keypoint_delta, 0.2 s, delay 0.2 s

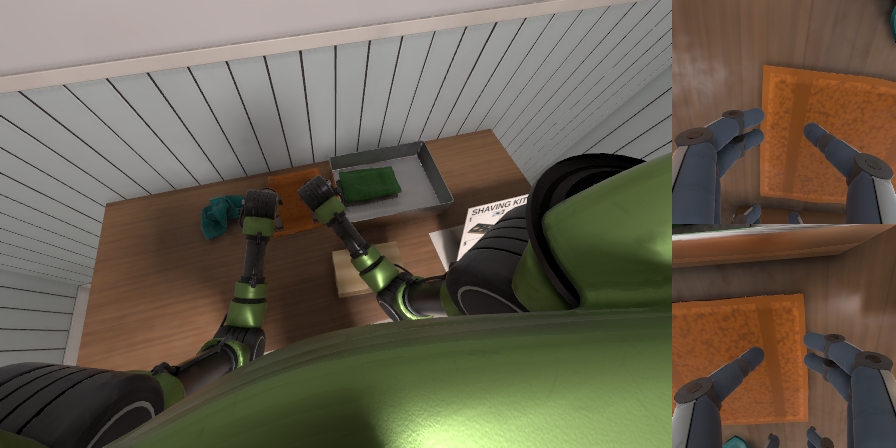R -68 761 412, 0 100 0, 24 0 -97, 38, tips 0 -28 146, 12 27 147, -12 27 147. L -208 761 377, 0 100 0, -24 0 97, 38, tips 0 28 146, 12 -27 147, -12 -27 147. Base. Camera 835, 0 90 43, 100 0 0

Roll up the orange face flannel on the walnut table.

R500542500498499504500499495t500499500i500501500m500501500 L500542499500499504502499496t500501500i500500500m500499500 B500500500
